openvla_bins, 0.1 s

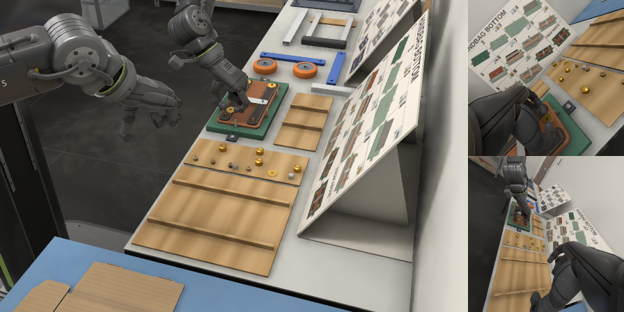R -123 -36 803, 2 79 62, 81 -38 45, 39, tips 13 4 97, 13 74 98, 5 37 63, -8 34 55, -18 33 50. L -6 -98 1142, 2 80 60, -91 -24 35, 8, tips 15 -24 90, 15 -53 91, 5 -37 53, -9 -35 47, -19 -35 43. Base. Camera 663, -2 -79 -61

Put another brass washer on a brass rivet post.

128 128 128 128 128 128 124 128 128 128 128 128 128 128 128 128 128 128 128 128 128 128 127 128 131 128 125 125 0 128 128 128 128 128 128 128 128 128 128 128 128 128 128 128 128 128 128
